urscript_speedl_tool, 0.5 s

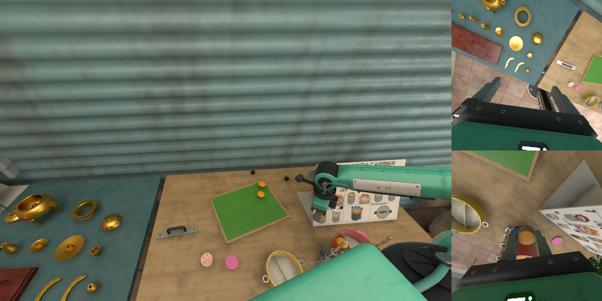R 369 620 343, 18 98 -13, 60 0 80, 37. L -548 286 241, 0 100 0, 94 0 34, 110. Base. Head -20 40. Camera 788, 0 65 76, 100 0 0

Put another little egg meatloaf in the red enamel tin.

speedl(in_tool([-0.249, -0.056, -0.038, 0.00, 0.01, 0.02]), a=5) # right
rq_move(191) # right
speedl(in_tool([0.000, 0.001, 0.000, 0.00, 0.00, 0.00]), a=5) # left
rq_move(0) # left
set_base([0.000, 0.000, 0.000])
set_head([0.00, 0.00])
